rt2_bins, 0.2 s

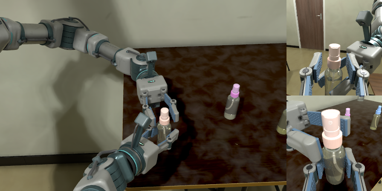R 546 86 140, 55 79 -26, 82 -57 0, 33. L 540 90 190, 25 -96 9, -97 -26 -1, 42. Camera 520 -424 717, -4 74 -67, 100 3 -2

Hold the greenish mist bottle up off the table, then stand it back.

0 128 128 128 128 128 128 183 128 128 128 129 128 128 143
